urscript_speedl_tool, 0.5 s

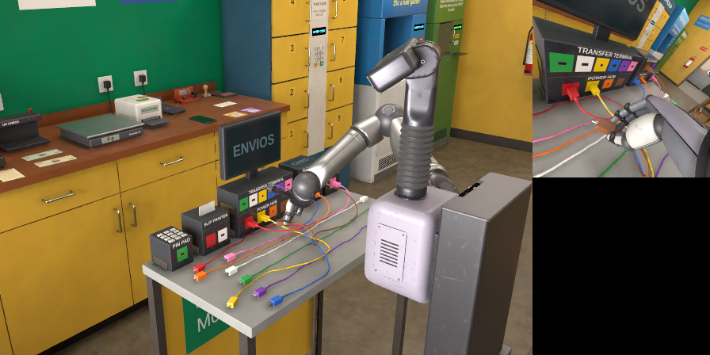R 55 678 1405, -35 93 12, 28 -2 96, 10, tips 12 26 105, 21 49 106, 5 47 105, -8 36 47. Base. Camera 1617, 0 36 93, 100 1 0

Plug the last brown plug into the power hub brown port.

speedl(in_tool([-0.053, 0.197, -0.009, -0.27, 0.01, 0.65]), a=5)
rq_move(255)
set_thumb([0.000, 0.000, 0.000])
set_index([0.000, 0.000, 0.000])
set_middle([0.000, 0.000, 0.000])
set_ring([0.000, 0.000, 0.000])
set_base([0.000, 0.000, 0.000])
